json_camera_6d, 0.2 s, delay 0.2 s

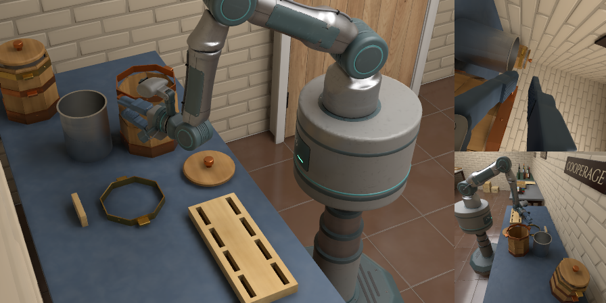R -285 -136 1756, -80 -36 48, -3 -78 -63, 23. Base. Camera 1247, -1 -77 -63
{"arm": {"position": [-0.285, -0.136, 1.756], "rotation": [-0.594, 0.519, -0.615, -0.029, -0.778, -0.628], "gripper": 0.023}, "base": [0.000, 0.000, 0.000]}

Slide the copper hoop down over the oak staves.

{"arm": {"position": [-0.277, -0.132, 1.787], "rotation": [-0.602, 0.503, -0.621, -0.006, -0.780, -0.626], "gripper": 0.023}, "base": [0.000, 0.000, 0.000]}
